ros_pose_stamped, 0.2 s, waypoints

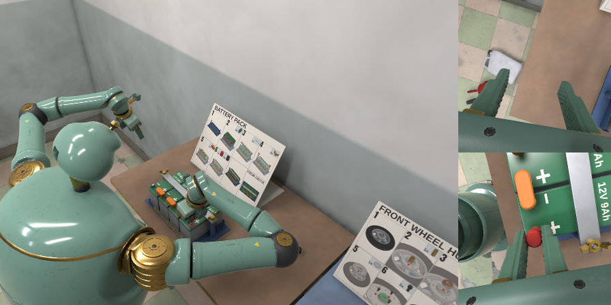R 373 -124 919, 8 29 -96, 97 -26 0, 18. L 563 316 989, 34 5 -94, -17 -98 -12, 60. Base. Camera -185 -624 1800, 66 42 -62, 55 -84 2
right_pose: {position: {x: 0.3730, y: -0.1240, z: 0.9185}, orientation: {x: -0.785, y: -0.601, z: -0.119, w: 0.091}}
right_gripper: {position: 0.0181}
left_pose: {position: {x: 0.5629, y: 0.3164, z: 0.9894}, orientation: {x: -0.980, y: 0.096, z: -0.170, w: 0.044}}
left_gripper: {position: 0.0601}
base: {forward: 0.0000, left: 0.0000, turn_left: 0.000}

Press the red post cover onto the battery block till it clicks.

right_pose: {position: {x: 0.3730, y: -0.1240, z: 0.9125}, orientation: {x: -0.783, y: -0.603, z: -0.120, w: 0.092}}
right_gripper: {position: 0.0000}
left_pose: {position: {x: 0.5627, y: 0.3171, z: 0.9893}, orientation: {x: -0.980, y: 0.097, z: -0.170, w: 0.040}}
base: {forward: 0.0002, left: -0.0006, turn_left: 0.000}
